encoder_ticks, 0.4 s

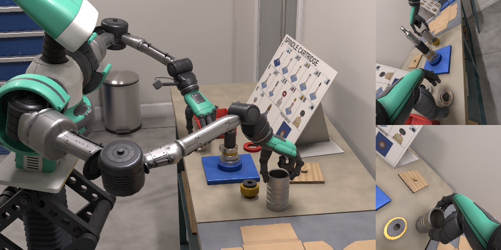R joints 85 33 -71 81 -116 65 -157, 647 -98 93, 0 0 -100, 92 39 0, 51, tips 15 13 125, 25 79 126, 6 79 125, -10 43 56, -22 42 51. L joints 119 88 -121 132 85 -45 -2, 407 223 48, 1 0 -100, -70 71 -1, 63, tips 15 -8 125, 24 -86 126, 6 -85 125, -10 -40 66, -21 -39 59. Torso joints 233. Camera 600 -1528 875, -12 91 -41, 99 12 -2
3011,2429,1241,2965,723,2787,261,51,15,13,125,25,79,126,6,79,125,-10,43,56,-22,42,51,3401,3049,676,3548,3013,1535,2029,63,15,-8,125,24,-86,126,6,-85,125,-10,-40,66,-21,-39,59,233

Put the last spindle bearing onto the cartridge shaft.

3012,2429,1241,2965,722,2788,262,36,17,34,121,23,68,124,6,69,123,-10,42,56,-21,41,52,3380,3048,666,3539,3005,1560,2017,63,15,-7,125,23,-86,126,6,-86,125,-10,-40,66,-21,-39,59,233
